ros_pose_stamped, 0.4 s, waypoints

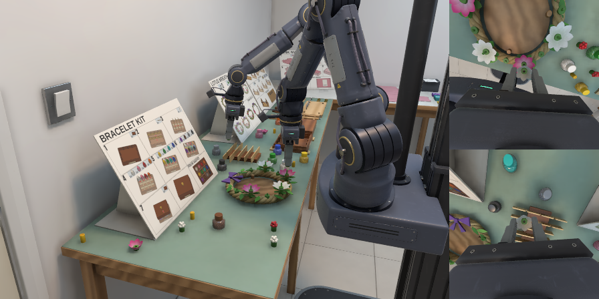R 533 -167 109, 13 5 -99, 35 -94 0, 30. L 282 -22 96, 0 0 -100, 25 -97 0, 30. Base. Camera 111 1046 549, 32 -88 -36, -94 -34 -1
right_pose: {position: {x: 0.5332, y: -0.1665, z: 0.1093}, orientation: {x: -0.982, y: -0.176, z: -0.068, w: 0.014}}
right_gripper: {position: 0.0301}
left_pose: {position: {x: 0.2818, y: -0.0219, z: 0.0965}, orientation: {x: -0.992, y: -0.128, z: 0.001, w: 0.002}}
left_gripper: {position: 0.0301}
base: {forward: 0.0000, left: 0.0000, turn_left: 0.000}

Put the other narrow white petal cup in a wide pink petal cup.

right_pose: {position: {x: 0.5325, y: -0.1665, z: 0.1096}, orientation: {x: -0.982, y: -0.176, z: -0.069, w: 0.014}}
right_gripper: {position: 0.0281}
left_pose: {position: {x: 0.2818, y: -0.0219, z: 0.0805}, orientation: {x: -0.993, y: -0.121, z: -0.002, w: 0.000}}
left_gripper: {position: 0.0281}
base: {forward: 0.0000, left: 0.0001, turn_left: 0.000}
